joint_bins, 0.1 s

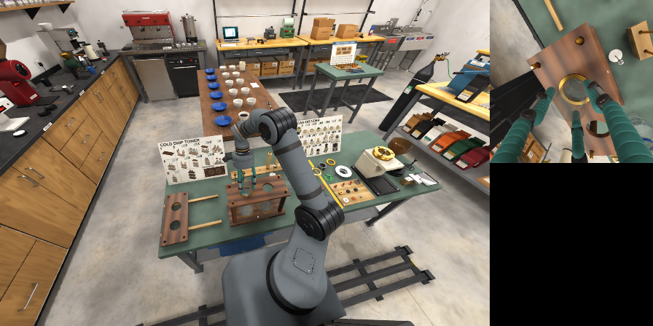R joints 43 -63 43 91 -14 73 71, 477 37 264, -29 0 -96, 92 26 -28, 60. Torso joints 879. Base. Camera 17 150 952, 66 -16 -73, -23 -97 0

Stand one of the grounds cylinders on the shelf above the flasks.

128 128 128 128 129 128 127 167 128 128 128 128
